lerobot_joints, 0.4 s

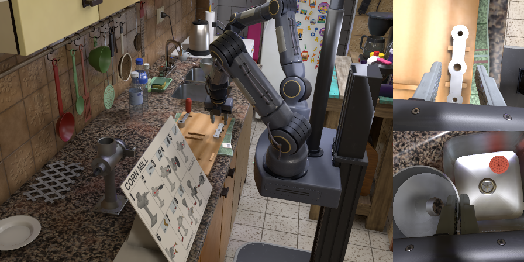R joints 15 17 -33 82 25 53 -59, 477 -525 209, 50 7 -86, 1 -100 -8, 4. L joints -22 45 23 108 -29 31 -26, 354 -119 74, 0 -36 -93, -100 0 0, 44. Torso joints 552. Base. Camera 68 1459 853, 21 -86 -46, -97 -25 3
{"right_j1.pos": 15.1, "right_j2.pos": 17.2, "right_j3.pos": -33.1, "right_j4.pos": 82.5, "right_j5.pos": 25.5, "right_j6.pos": 53.1, "right_j7.pos": -59.4, "right_grip.pos": 4, "left_j1.pos": -22.5, "left_j2.pos": 45.2, "left_j3.pos": 22.5, "left_j4.pos": 108.3, "left_j5.pos": -29.4, "left_j6.pos": 31.2, "left_j7.pos": -25.6, "left_grip.pos": 40, "t1.pos": 551.6, "forward.pos": 0.0, "left.pos": 0.0, "turn_left.pos": 0.0}

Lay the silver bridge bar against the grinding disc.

{"right_j1.pos": 15.1, "right_j2.pos": 17.2, "right_j3.pos": -33.1, "right_j4.pos": 82.4, "right_j5.pos": 25.6, "right_j6.pos": 53.3, "right_j7.pos": -59.5, "right_grip.pos": 0, "left_j1.pos": -23.9, "left_j2.pos": 49.5, "left_j3.pos": 19.1, "left_j4.pos": 108.7, "left_j5.pos": -32.0, "left_j6.pos": 25.9, "left_j7.pos": -24.2, "left_grip.pos": 40, "t1.pos": 551.6, "forward.pos": 0.0, "left.pos": -0.1, "turn_left.pos": 0.0}
